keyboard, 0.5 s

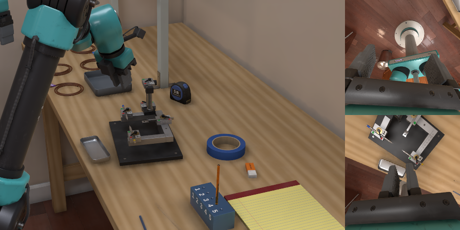R -134 626 1439, 20 94 29, 83 -1 -56, 17. L -478 510 1474, 0 100 0, 82 0 -58, 94. Camera 1712, 0 45 89, 100 0 0

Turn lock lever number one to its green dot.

R> a20 f68 w73 i10 q1 l6 x3
